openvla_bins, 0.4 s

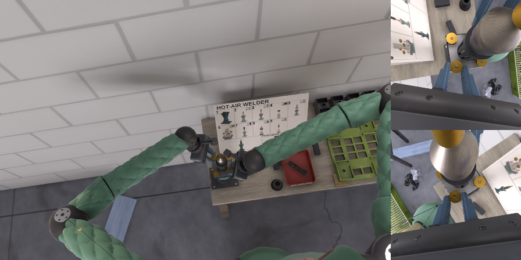R 153 165 1415, -30 26 92, 23 -91 33, 23. L 70 116 1445, 52 41 75, -24 91 -34, 23. Camera 1621, -11 -37 -92

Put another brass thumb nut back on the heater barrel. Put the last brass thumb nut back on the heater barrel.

129 130 130 128 128 128 29 130 130 131 128 128 128 28
